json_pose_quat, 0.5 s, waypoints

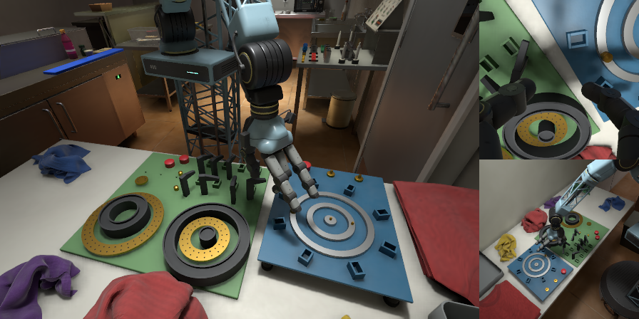R 466 578 133, 3 6 -100, 39 92 7, 55, tips 0 -41 176, 30 124 158, 0 38 179, -30 124 158. Camera 889 744 533, -70 -39 -60, -47 88 -3
{"arm": {"position": [0.466, 0.578, 0.133], "rotation": [0.006, 0.200, 0.979, 0.033], "gripper": 0.055, "thumb": [0.000, -0.041, 0.176], "index": [0.030, 0.124, 0.158], "middle": [0.000, 0.038, 0.179], "ring": [-0.030, 0.124, 0.158]}}

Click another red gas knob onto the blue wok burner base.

{"arm": {"position": [0.445, 0.375, 0.130], "rotation": [0.005, 0.215, 0.976, 0.024], "gripper": 0.057, "thumb": [0.000, -0.042, 0.176], "index": [0.030, 0.124, 0.157], "middle": [0.000, 0.039, 0.178], "ring": [-0.030, 0.125, 0.156]}}
